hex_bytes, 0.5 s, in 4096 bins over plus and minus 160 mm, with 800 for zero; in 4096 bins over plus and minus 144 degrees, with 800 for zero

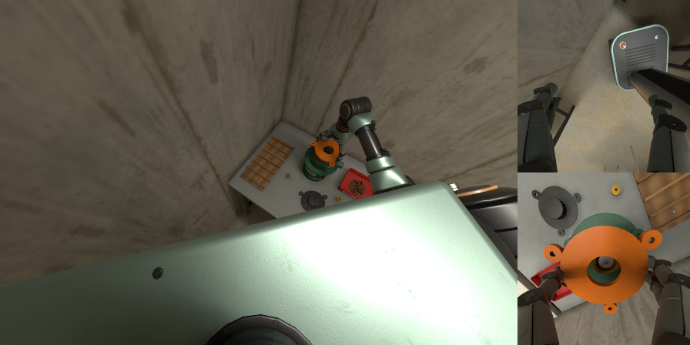R 314 652 428, 0 100 -1, -46 1 89, 112, tips 0 -65 146, 12 65 147, -12 65 147. L -272 813 -108, 0 100 0, 100 0 -4, 126, tips 0 75 146, 12 -74 147, -12 -74 147. Base. Camera 867, 0 90 43, 100 0 0

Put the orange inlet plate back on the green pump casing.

7E381686E8008008003A8800800800800800800800800800800800800800800800000800800800800800800800800800800800800
